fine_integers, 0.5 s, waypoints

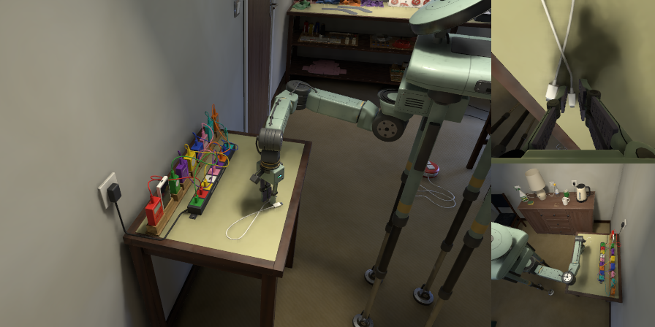R 545 354 19, -1 -3 -100, 93 -36 0, 19. Base. Camera 200 1275 872, 35 -73 -58, -90 -43 0
54547,35417,1870,25763,17612,-436,1929,0,0,0

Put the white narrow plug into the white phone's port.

54543,35425,1683,25758,17629,-503,0,-12,6,2
